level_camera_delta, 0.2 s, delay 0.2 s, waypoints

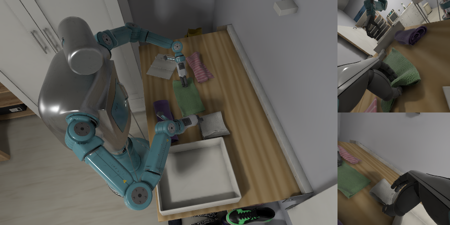R 4 982 559, 6 95 32, 93 -17 33, 51, tips 15 14 124, 21 79 125, 4 80 125. L -25 1118 934, 9 98 -15, -21 17 96, 28, tips 16 -28 123, 21 -71 125, 4 -71 125. Base. Camera 1915, -9 84 54, 99 11 0

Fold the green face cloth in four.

R501501500500500500499t500500500i500501500m500500500 L500502496499500500498t500497501i501505499m500503500 B500500500
